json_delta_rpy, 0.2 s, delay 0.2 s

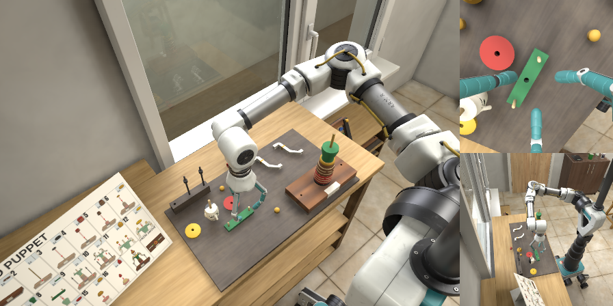R 445 2 87, -1 -1 -100, -100 9 1, 55, tips 0 -34 200, 29 17 200, -29 17 199. Base. Camera 67 329 950, 51 -40 -76, -68 -73 -7

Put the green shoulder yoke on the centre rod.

{"arm": {"grip": 0.31}}
